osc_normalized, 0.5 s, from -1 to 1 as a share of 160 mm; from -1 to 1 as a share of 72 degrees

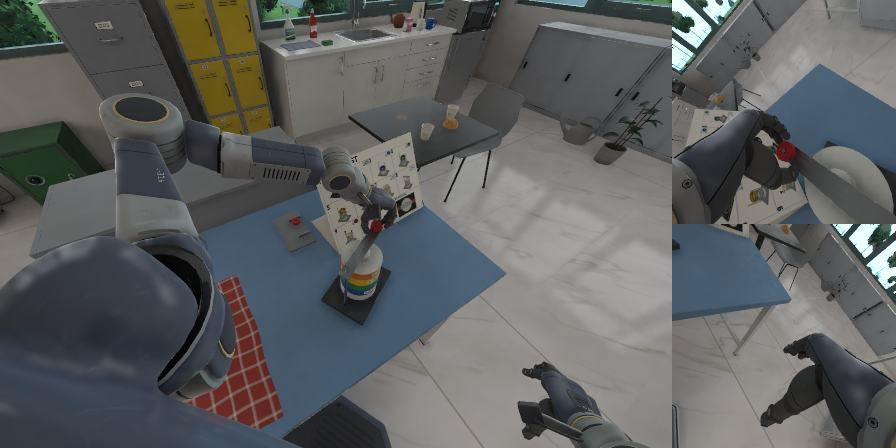R 353 -267 902, 0 1 -100, 100 0 0, 96, tips 15 -12 123, 21 102 125, 4 107 125, -12 107 122, -28 105 102. L 529 163 1019, -1 1 -100, -84 55 1, 42, tips 15 -18 124, 24 -75 125, 6 -75 125, -10 -41 66, -21 -39 59. Base. Head 30 48. Camera 101 40 1510, 58 33 -75, 50 -87 0

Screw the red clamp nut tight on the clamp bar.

[0.000, 0.000, 0.000, 0.000, 0.000, 0.000, -1.00, 0.000, 0.000, 0.000, 0.000, 0.000, 0.000, 0.000, 0.000, 0.000, 0.000, 0.000, 0.000, 0.000, 0.000, 0.000, 0.004, -0.011, 0.001, 0.000, 0.003, 0.567, 0.13, 0.000, 0.000, 0.000, 0.000, 0.000, 0.000, 0.000, 0.000, 0.000, 0.000, 0.000, 0.000, 0.000, 0.000, 0.000, 0.000, 0.000, 0.000, 0.000, 0.000]
